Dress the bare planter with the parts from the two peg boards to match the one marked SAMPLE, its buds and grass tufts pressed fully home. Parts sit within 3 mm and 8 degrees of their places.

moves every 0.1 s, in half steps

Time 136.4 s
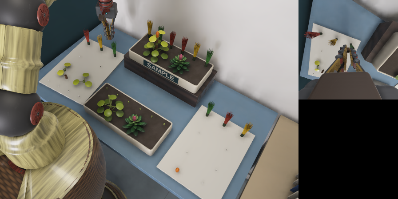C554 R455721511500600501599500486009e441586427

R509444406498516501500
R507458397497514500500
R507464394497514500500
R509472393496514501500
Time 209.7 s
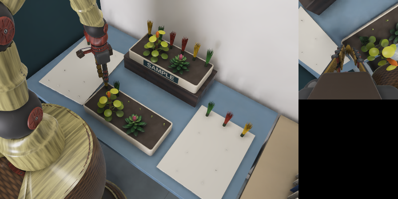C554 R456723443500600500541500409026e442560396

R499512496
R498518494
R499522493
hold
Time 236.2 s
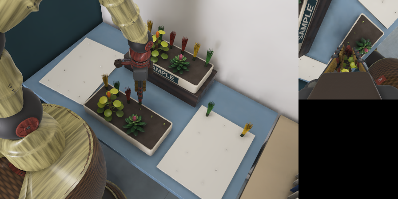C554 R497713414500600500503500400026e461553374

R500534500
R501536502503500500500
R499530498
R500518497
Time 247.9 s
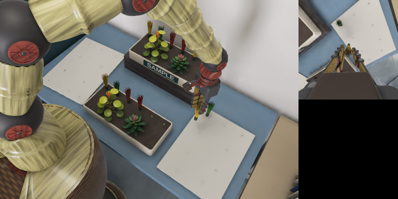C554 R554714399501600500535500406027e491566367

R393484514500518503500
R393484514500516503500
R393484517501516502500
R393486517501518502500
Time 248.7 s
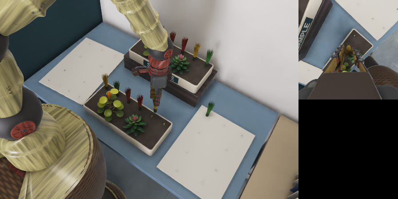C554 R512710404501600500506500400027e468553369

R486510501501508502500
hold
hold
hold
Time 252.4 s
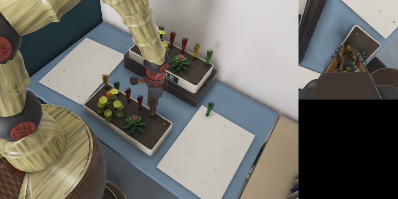C554 R511725405500600502502502400027e475562374

R497496500
R497494500
hold
R499494498
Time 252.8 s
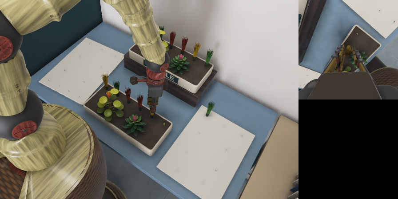C554 R510724405499600502502502400027e474562374

hold
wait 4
R499494498500500500520
hold
hold
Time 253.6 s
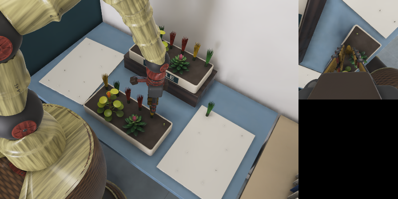C554 R511724405499600502502502400027e474562374

hold
hold
hold
hold
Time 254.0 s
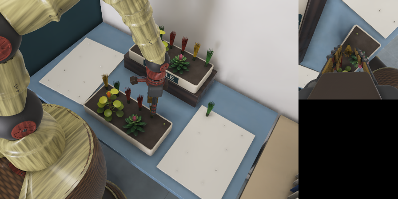C554 R510724405499600502502502400047e474561373

hold
hold
hold
R499486498
R499472498
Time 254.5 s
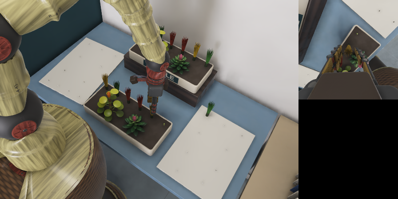C554 R511722405499600502502502400047e474561373

R502452499
R509440498500498500500
R527448502499488498500
R546468507497476500500
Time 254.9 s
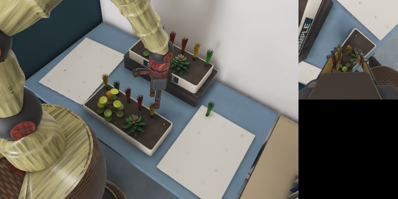C554 R514712406500600502509502400047e470555369

R568486512498468501500
R588496514498466501500
R598504514499470498500
R600510512500472497500
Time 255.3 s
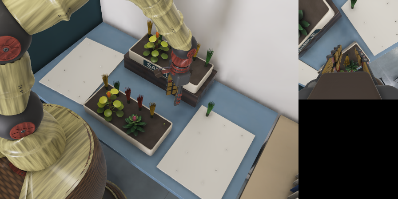C554 R534712410499600501532501405047e480559372

R597516512500474497500
R598518514500476497500
R598520514499478498500
R598520514499478498500
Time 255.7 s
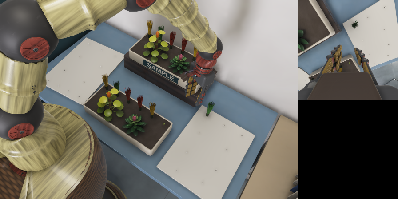C554 R556717413498600500549501413047e493570375

R595522516500474497500
R588524514500470497500
R572524509500468497500
R552520507502468496500
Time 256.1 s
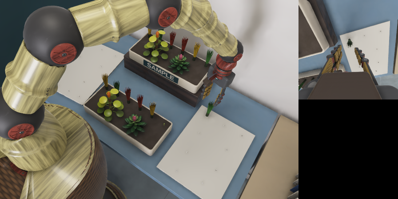C554 R574723416498600500568501426047e504584377

R525514506502480496500
R507508502500492497500
R498502501
hold
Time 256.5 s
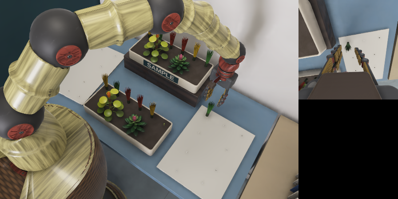C554 R577725417499600500572500431047e507588378

hold
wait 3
R494496499
hold
hold
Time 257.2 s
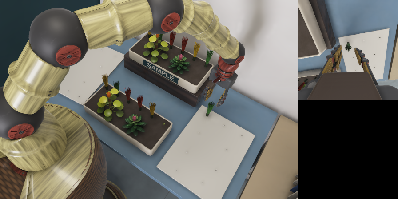C554 R577726417500600500572500431047e506587378

hold
R496508498
R493520498
R493536498
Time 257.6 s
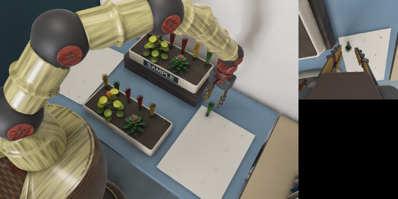C554 R576729417500600500572500431047e507589378

R494542499
R496534498
R497518500
hold
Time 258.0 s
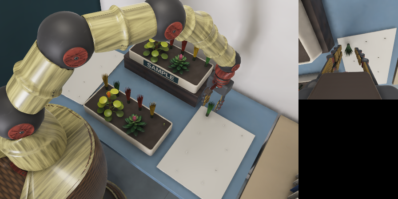C554 R576736417500600500572500431047e509594379

R496498498
hold
R497496500500500500460
R497496500500500500460
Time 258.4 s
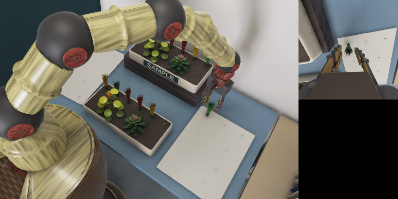C554 R576736416500600500572500431047e509594379

R497496500500500500460
Re494518499
hold
R496496498500500500460
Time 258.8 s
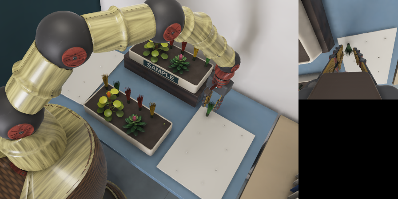C554 R576736416500600500572500431032e508595379

R497496500502500499463
hold
hold
hold
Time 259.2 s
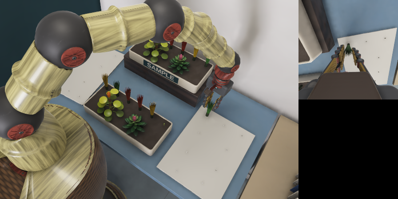C554 R576736416500600500572500431026e508595378

hold
hold
R497486500
R496474498
R488466494500508500500
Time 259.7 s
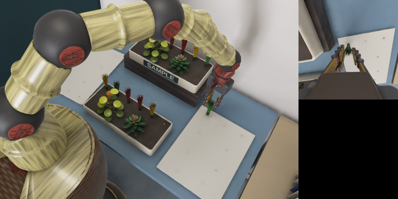C554 R576733416500600501572500430026e507593378

R474466490498518501500
R456460484500528500500
R436456477500532500500
R419456470500532500500
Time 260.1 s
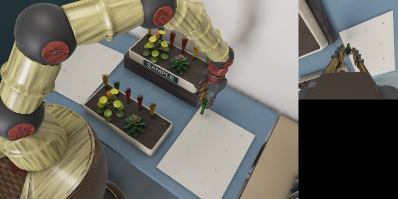C554 R565725412501600501556500417026e501582376

R411458466498530501500
R410460464498528501500
R411462466500526503500
R411464466500524503500
